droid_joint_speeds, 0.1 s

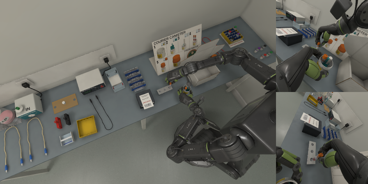R joints 77 13 -91 79 64 -48 22, 537 81 109, 1 0 -100, 64 77 0, 6, tips 15 36 124, 24 60 126, 6 56 124, -10 42 57, -22 42 51. L joints 24 39 -69 128 -21 -65 139, 421 33 108, 44 -73 -52, -85 -53 3, 48, tips 15 -16 124, 24 -78 125, 6 -78 125, -10 -43 56, -22 -42 51. Torso joints 453. Base. Camera 264 553 1183, 32 -20 -93, -62 -79 -4

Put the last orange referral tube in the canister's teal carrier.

[0.23, 0.26, 0.29, 0.19, 1.10, -0.14, -1.56, 1.00, 0.010, 0.018, -0.002, -0.007, -0.020, 0.002, 0.000, -0.012, 0.009, -0.007, 0.015, -0.013, 0.000, 0.000, 0.000, 0.00, 0.00, 0.00, 0.00, 0.00, 0.00, 0.00, 0.66, 0.000, 0.000, 0.000, 0.000, 0.000, 0.000, 0.000, 0.000, 0.000, 0.000, 0.000, 0.000, 0.000, 0.000, 0.000, -0.001, 0.000, 0.000, 0.00]
